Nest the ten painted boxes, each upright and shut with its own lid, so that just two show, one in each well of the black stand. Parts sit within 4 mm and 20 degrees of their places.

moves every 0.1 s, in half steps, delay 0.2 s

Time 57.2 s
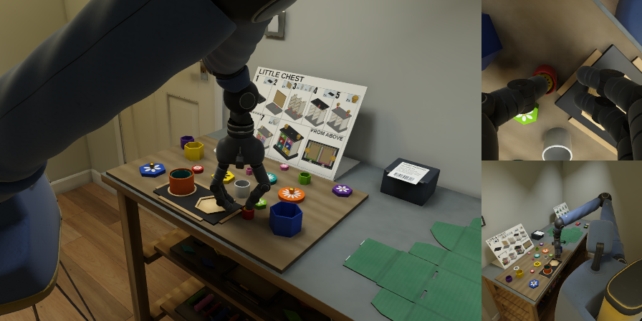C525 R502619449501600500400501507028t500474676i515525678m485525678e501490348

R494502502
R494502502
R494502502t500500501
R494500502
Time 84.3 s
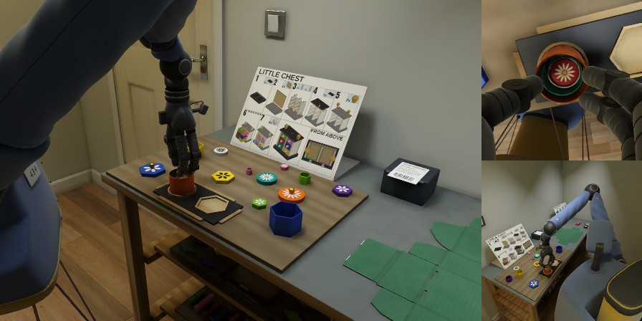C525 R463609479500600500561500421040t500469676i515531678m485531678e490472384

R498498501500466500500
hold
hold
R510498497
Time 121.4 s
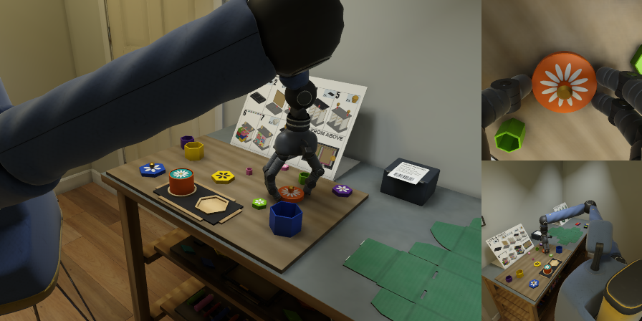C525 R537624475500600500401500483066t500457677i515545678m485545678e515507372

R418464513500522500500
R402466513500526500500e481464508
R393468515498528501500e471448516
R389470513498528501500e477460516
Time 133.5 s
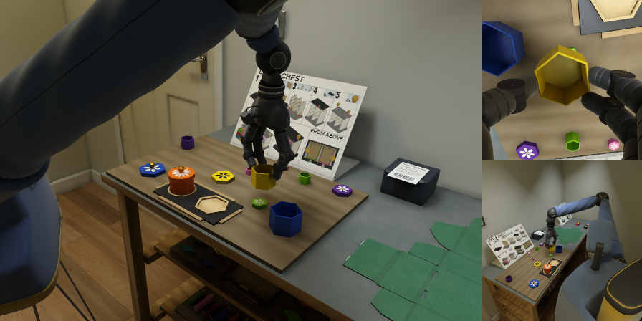C525 R520600458500600501441499581049t500464677i515536678m485534678e501489352

R528500456497506500500t500502500
R518504472i500497499m500501500
R508504488t500501500m500501500
R502500496
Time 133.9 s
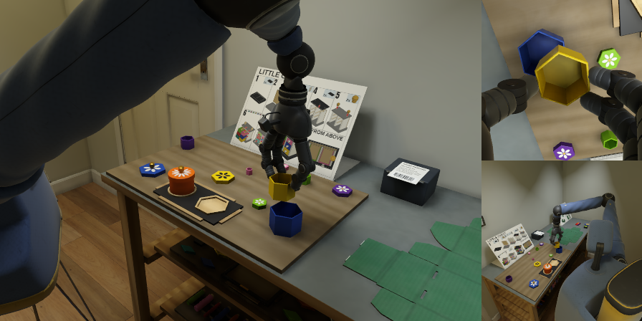C525 R529599445500600501446499584048t500464676i515537678m485532678e500491341

Ri500497500
Rt500502499
R497498500t500503499i500496499m500499500
R498504488
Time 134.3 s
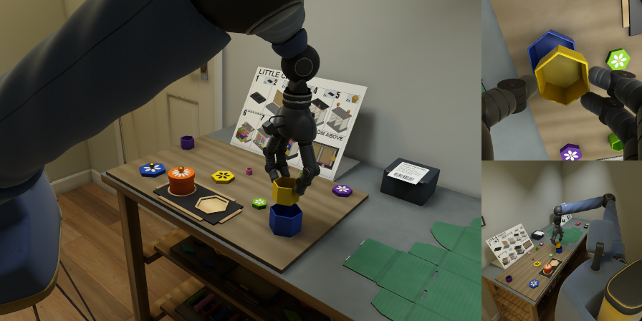C525 R531600443500600500446500584049t500464677i515536678m485533678e500492340

R499510477i500495499
R499512480502500499500t500503500
R500512490
R497510497
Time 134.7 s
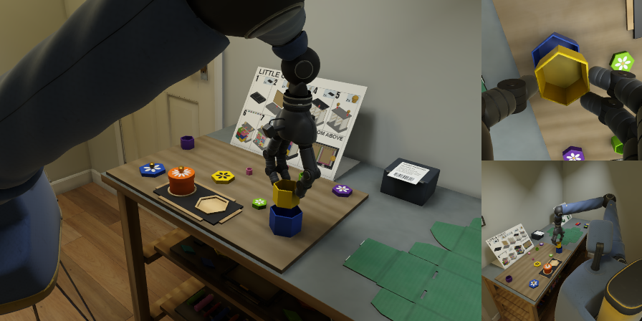C525 R531602440500600500446500584048t500464676i515536678m485532678e500493337

R497510500
R497512503i500497499m500501500
R498516501t500502500i500497500
R498518501
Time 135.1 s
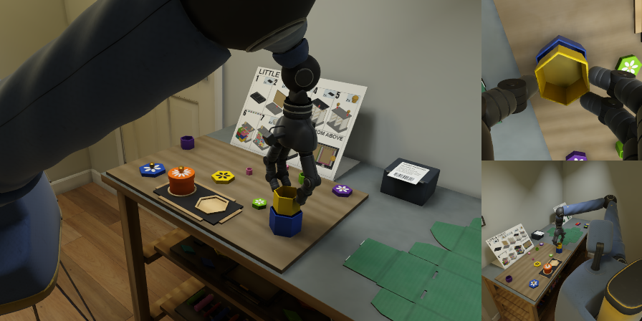C525 R531605439500600501446500584048t500464677i515536678m485532678e500495336

R498518501t500501500i500497500e505510496
R497518503m500501500e505510496
R496516501e507512496
R497512500e507512496
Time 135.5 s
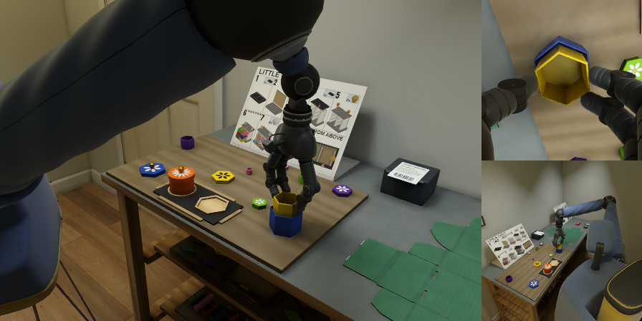C525 R531609439500600501446500584048t500464677i515537678m485533678e502497336

R498506501e505508496
Re502506496
hold
R497498500
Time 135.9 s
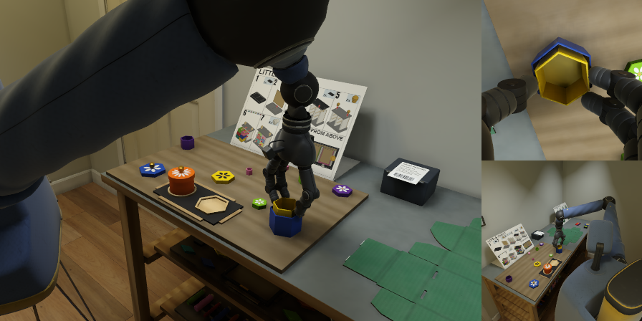C525 R531612439500600501446499584049t500464677i515537678m485533678e503498336

hold
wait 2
Rt500493501i500505501m500505501
hold
Rt500493501i500505501m500505501
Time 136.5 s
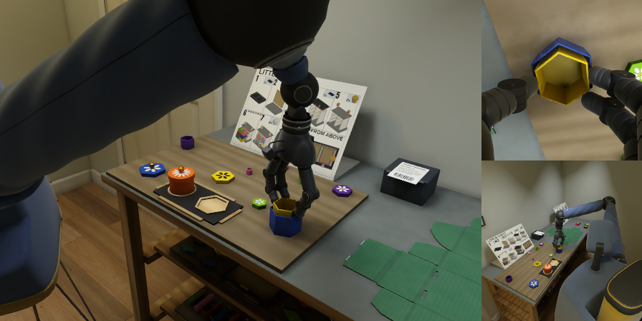C525 R531612439500600501446500584049t500464677i515537678m485533678e503498336

Rt500496500i500504500m500504500
Rt500497499m500504500
Ri500502499
Rt500497499i500502499m500503500
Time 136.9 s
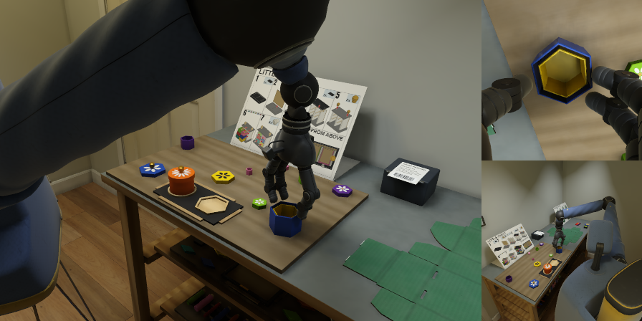C525 R531612439500600501446500584062t500456678i515542679m485539679e503498336

Ri500503499m500503499
Ri500504500m500503500
Ri500504500
hold
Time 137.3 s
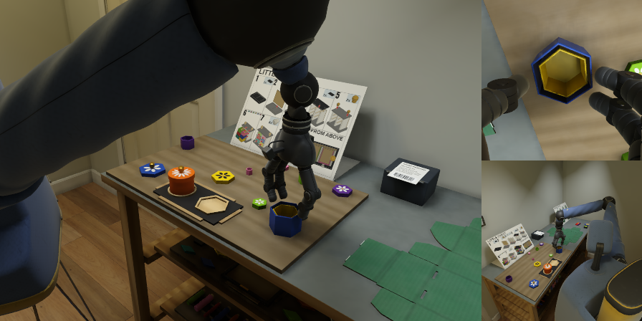C525 R531612439500600501446500584069t500453677i515545678m485543678e503498336

hold
R493498501500490500500t500498500m500504500
R490498500500478500500
R489498499499474498500
R490498498499476498500
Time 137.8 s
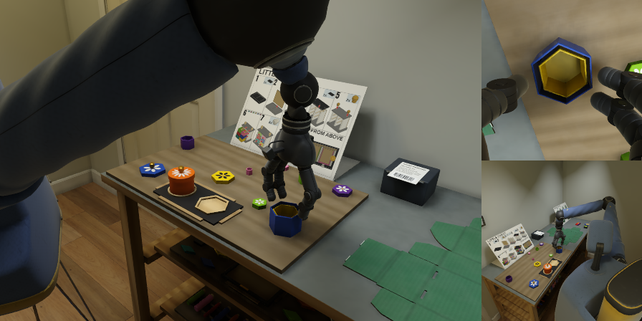C525 R531612439500600501444500583072t500452677i515548678m485545678e503498336

R494506499500484500500
R496514501e504506502
R498518501
R497516503
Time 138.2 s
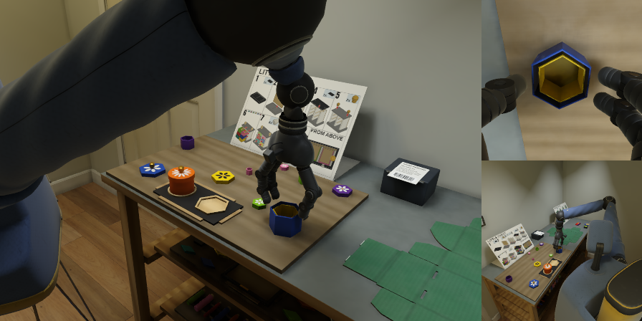C525 R529613438500600500431500572075t500451677i515548678m485548678e502498336

R497512503
R498506501
hold
R497498500
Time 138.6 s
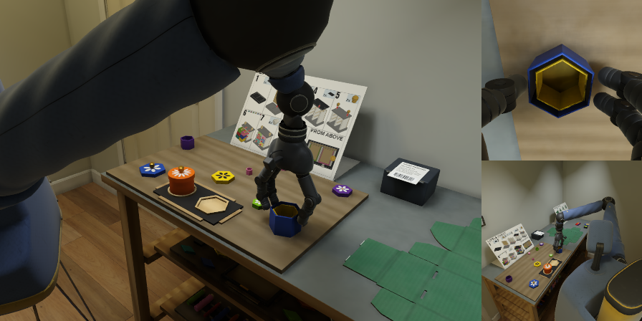C525 R529617438500600500431500572075t500451677i515548678m485548678e503499336

hold
hold
R498498501t500504500i500496500m500496500
Rt500505500i500495500m500495500
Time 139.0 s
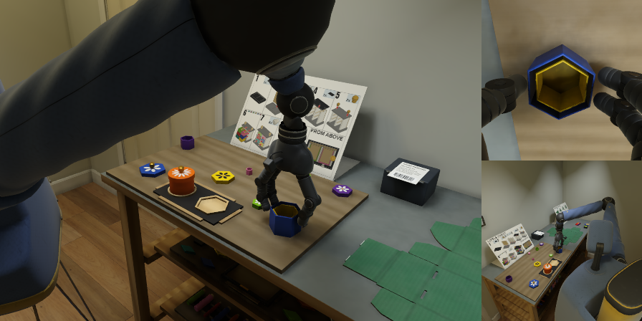C525 R529618438500600500431500572075t500451677i515548678m485548678e504500336

Rt500505500m500495500
Rt500505500i500495500m500495500
Rt500502500i500498500m500498500
Rt500506499i500495499m500495499
Rt500511498i500492499m500492499
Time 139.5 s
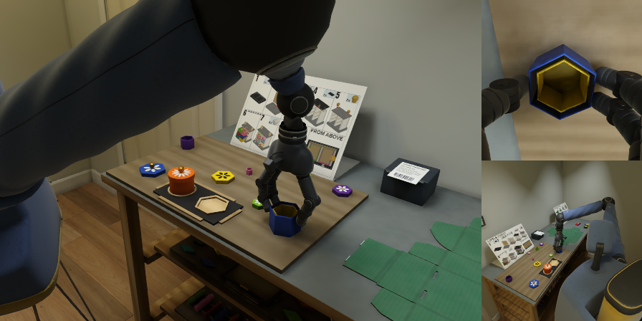C525 R529618438500600500431500572063t500456677i515542678m485542678e504500336

Rt500512497i500491498m500491498
Rt500513497i500490498m500490498
R497494503t500513498
R497492503
R496486501t500512498
R491480502
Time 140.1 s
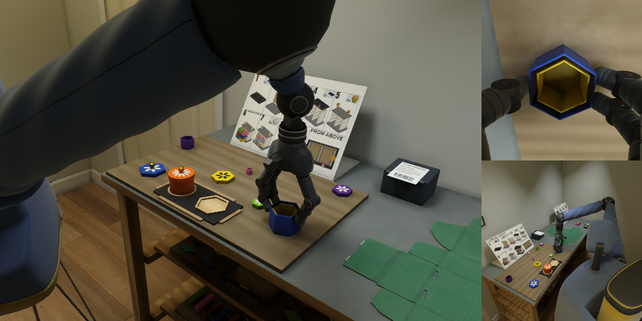C525 R529617438500600500431500572062t500457676i515542678m485542678e504500336

R479476509500506500500
R466476518500510500500
R446478526498516501500
R431478533498522501500e497484521
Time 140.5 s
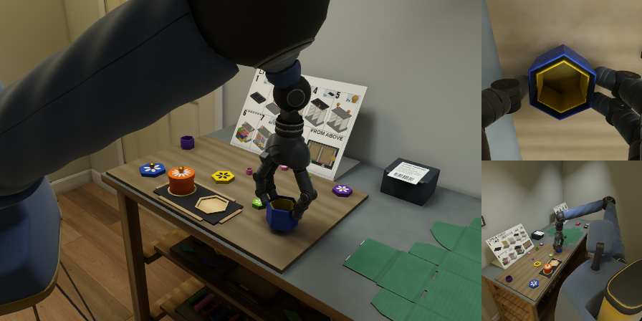C525 R526614439500600501433500574062t500457676i515541678m485541678e503498336

R421480539500526500500e498482525
R415482541500526500500e500486528
R413486543501528502500e502488534
R415488541500528503500
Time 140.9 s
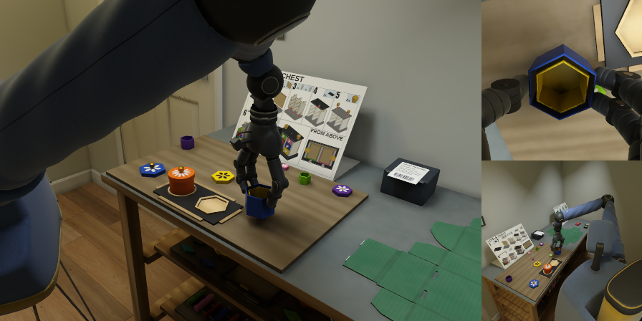C525 R512610447501600500446500584062t500457676i515541678m485541678e502494341

R422488538500524503500
R434490531501520502500
R449492523501514502500
R464494516500508503500
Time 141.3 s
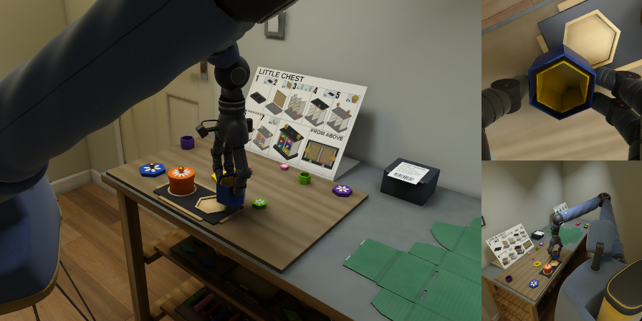C525 R495608455501600500463500593062t500457676i515541678m485541678e502491350

R480496511
hold
hold
hold
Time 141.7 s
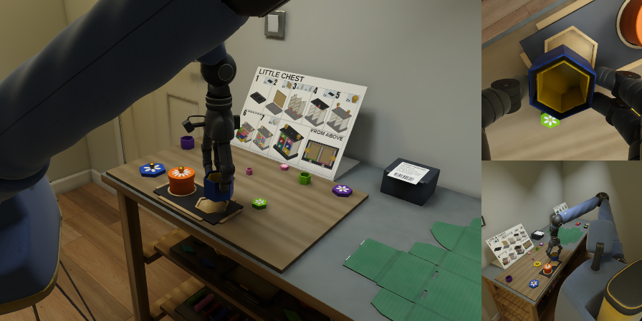C525 R489607458500600500468500595062t500457676i515541678m485541678e502490354

R490506503
R481516508e505506509
R479522509e506506513
R481520508
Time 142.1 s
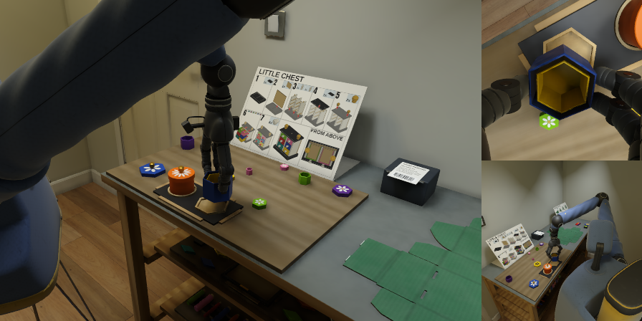C525 R488608458500600500468500595062t500457676i515541678m485541678e503490354

R485516504
R490514503
R494512502
R497510503
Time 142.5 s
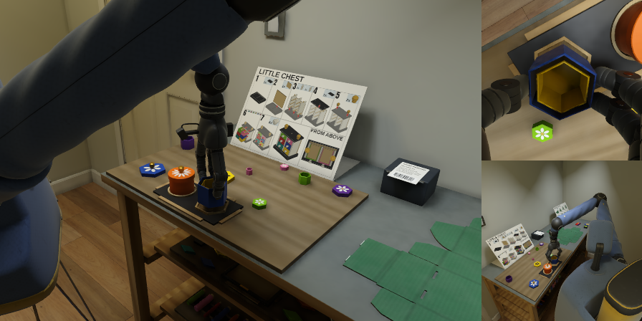C525 R485613459500600500468500595062t500457676i515541678m485541678e504491358

R498510501
R497510500
R497506500
hold
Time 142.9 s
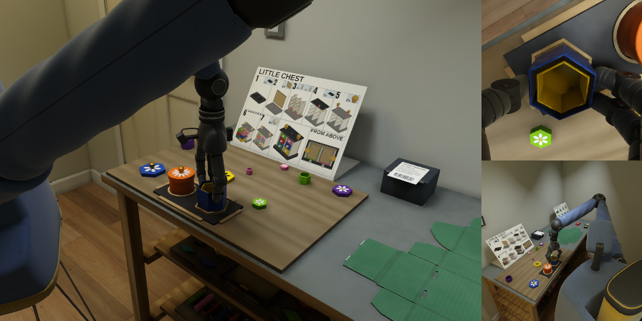C525 R485616460500600500468500595062t500457676i515541678m485541678e505493359

R498498501
hold
Rt500509498i500493499m500493499
Rt500503500i500498500m500498500
Rt500499500i500501500m500501500
Rt500498500i500502500m500502500
Rt500497500i500503500m500503500
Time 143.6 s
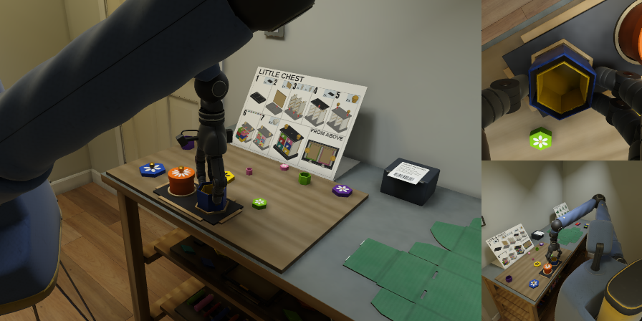C525 R485616460500600500468500595063t500456677i515542678m485542678e506494359

Rt500496500i500504500m500504500
Rt500494500i500506500m500506500
hold
Rt500497500
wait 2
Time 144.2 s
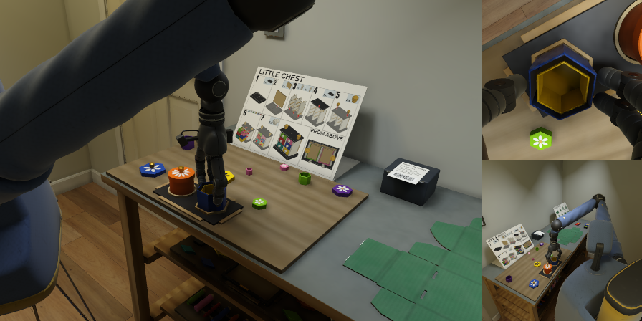C525 R485616460500600500468500595076t500450676i515548678m485548678e506494359

R498496501
R498492501
R497482500
R496472501
R497468503
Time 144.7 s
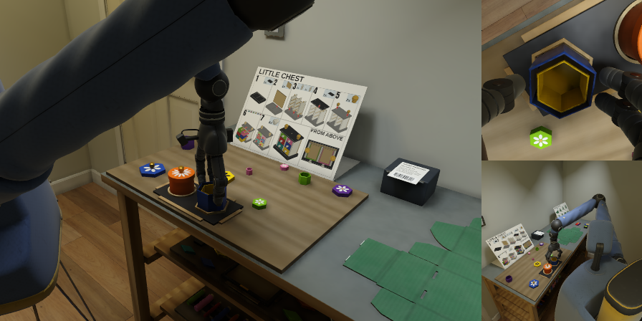C525 R485616460500600500468500595078t500449677i515549678m485549678e505493359

R498470501
R498480501e491490492
hold
hold
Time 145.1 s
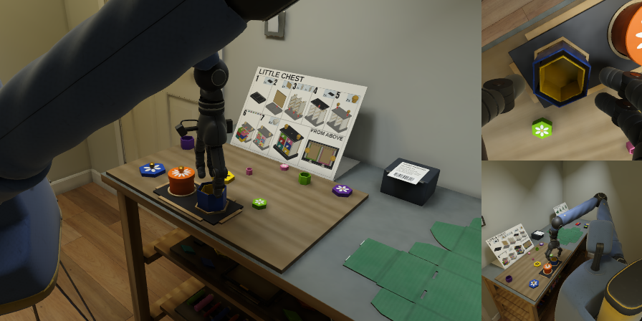C525 R485610460500600500468500595078t500449677i515549678m485549678e503491357

hold
R498488501t500509500i500492500m500492500
R499478506t500512500i500488500m500488500
R508476522t500512500i500488500m500488500
R518484537500502500500t500512500i500488500m500488500
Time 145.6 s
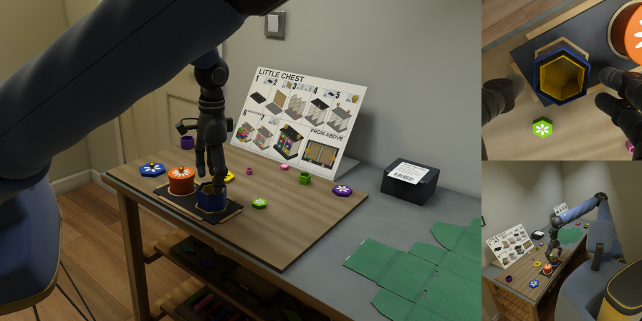C525 R485609460500600500468500595075t500450677i515548678m485548678e502489357

R527496555500506500500t500512500i500488500m500488500
R535504567499508498500t500512500i500488500m500488500e512504562
R539512579500508497500t500501500i500499500m500499500e513506572
R541518585502508499500t500505499i500496499m500496499e515514575
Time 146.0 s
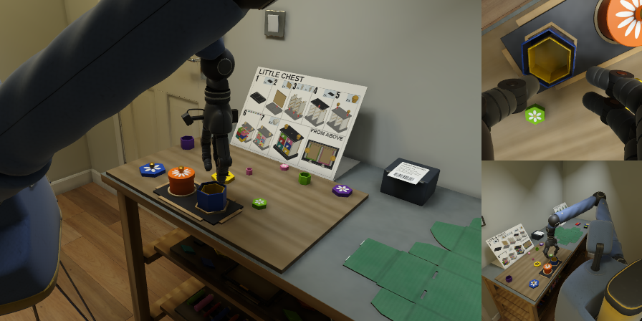C525 R489606467499600500470500595044t500466677i515533678m485533678e503489363

R543522584502508499500t500501500i500499500m500499500e517522577
R543522584502510499500t500506499i500495499m500495499e514524577
R543524584502510499500t500508498i500493499m500494499e512526578
R542524582502508499500t500500501i500500501m500501500
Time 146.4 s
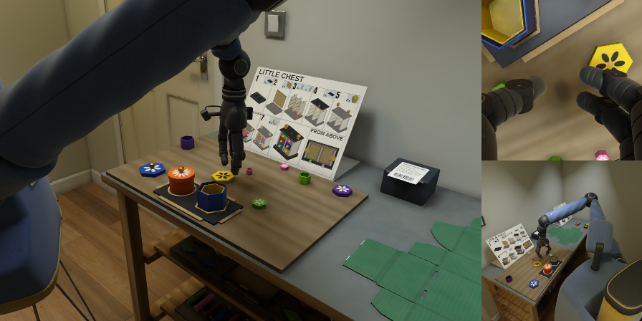C525 R498609484499600500475500597032t500473676i515527678m485527678e505491380

R536522572502506499500t500503500i500498500m500498500
R530518561502506499500t500498501i500500501m500499501
R522512546t500502499i500498499m500498500
R515508534502504496500t500499500i500499500m500499500
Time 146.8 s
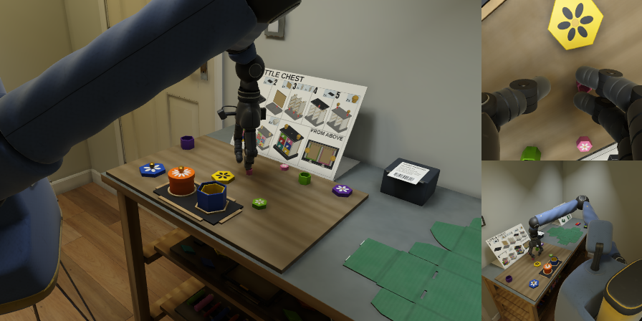C525 R508615501499600499482500598026t500476676i515524678m485525677e507496396

R507504518
Rt500498501m500500501
hold
hold
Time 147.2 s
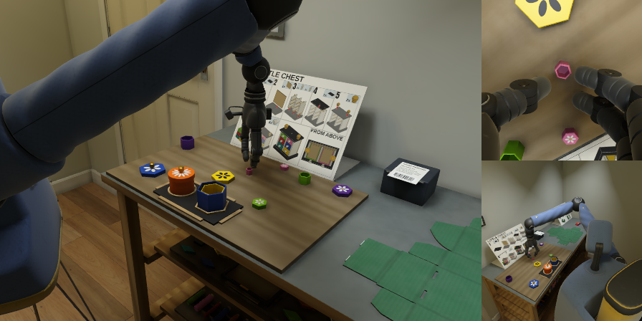C525 R512617508500600500484500599024t500477676i515523678m485523677e508498403

R497510503500500500500
R495522504e506514508
R496524501e506514508
R497516500e505512503
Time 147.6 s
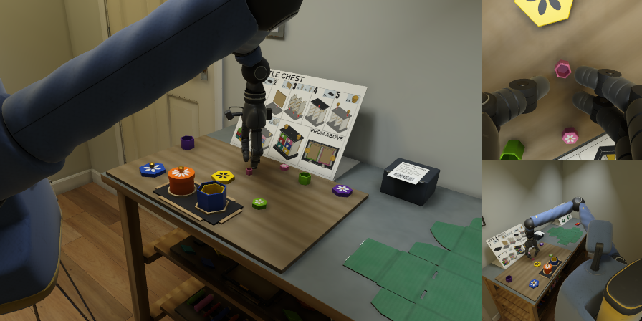C525 R512618508500600500484500599025t500475677i515523678m485523678e508499403

R497512500e507512502
R498512501
R498508501
R497506503
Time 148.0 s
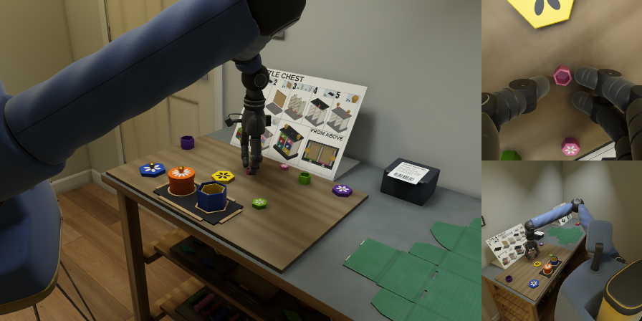C525 R512623508500600500484500599025t500475677i515523678m485523678e509501404

R497502503
hold
hold
R497498500t500504500i500497500m500495500
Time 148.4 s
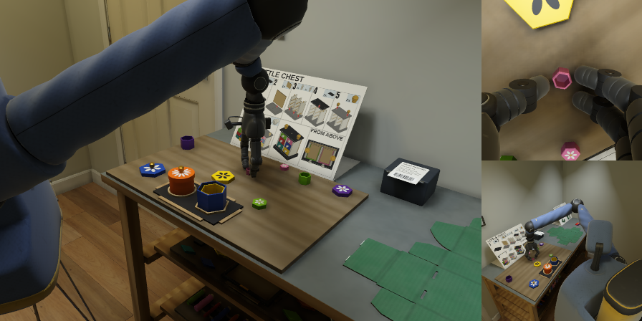C525 R512625508500600500484500599025t500475677i515523678m485523678e510502405

Rt500505500i500496500m500494500
Rt500505500i500496500m500494499
Rt500505500i500496500
Rt500502499i500499500
Rt500504498i500497499m500496499
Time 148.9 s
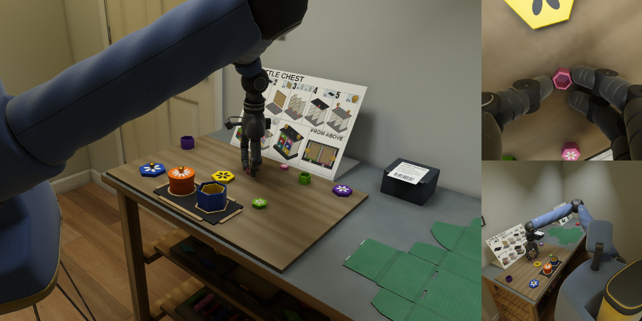C525 R512625508500600500484500599016t500480677i515519678m485518678e510502404

Rt500505498i500496499m500495499
R498496501
R498492501
R500486500i500495498
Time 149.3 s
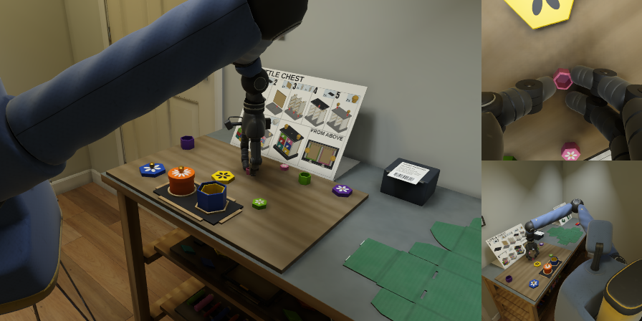C525 R512625508500600500484500599011t500483676i515518678m485514677e510502404

R506480498i500494498m500499500
R522474495500498500500
R541472493500494500500
R561474486500492500500m500499500e495490488
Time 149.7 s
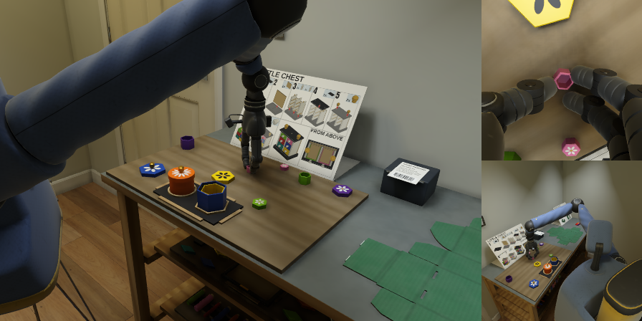C525 R512623508500600500484500599009t500484676i515518678m485512677e509501404

R580476484500490500500e497490490
R594476479500488500500e498494491
R599478478499486498500
R590484480499488498500
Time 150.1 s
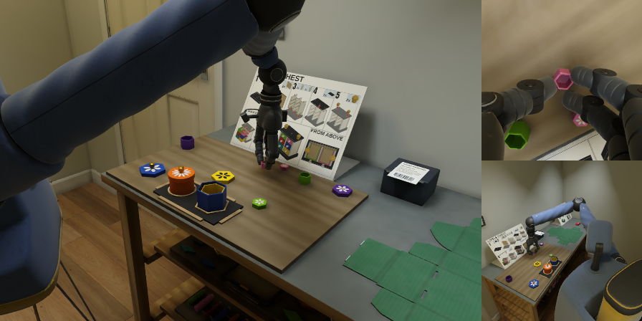C525 R525617505500600500479500598008t500484676i515518678m485511677e508498401

R577486483500490497500
R558488489500492497500
R539490491
R519494498
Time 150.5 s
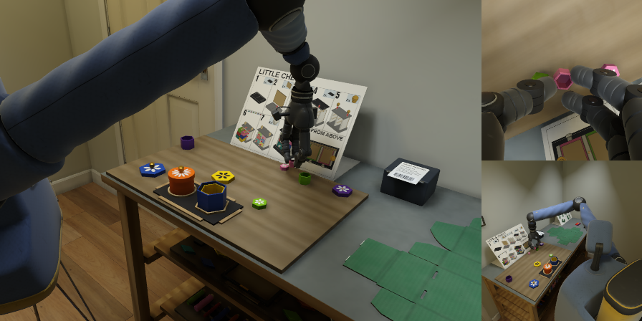C525 R545614501499600500470500596008t500484676i515518678m485511677e508498400

hold
hold
R497498500
hold
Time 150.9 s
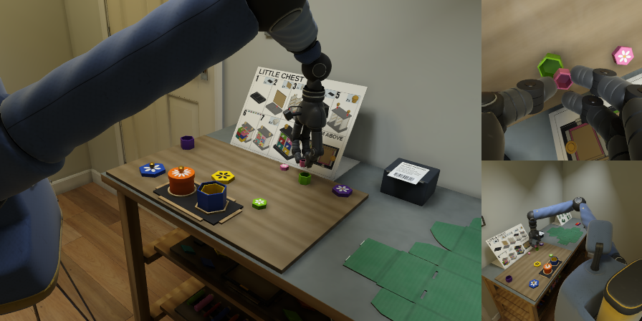C525 R550613500500600500469500595008t500484676i515518678m485511677e508498400

hold
R502504490501506502500e507508489
R506512479503512503500e514516476
R508516478504510505500e517520473
R503514487504506505500
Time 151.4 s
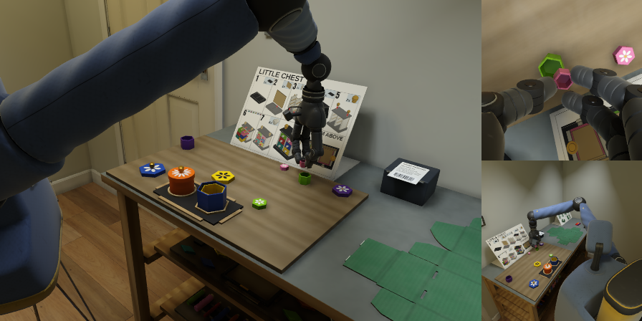C525 R551614499500600500470500595008t500484676i515518678m485511677e508499399

R499512496504502505500
R497508500504500502500
R498506501503500500500
R498504501t500502500
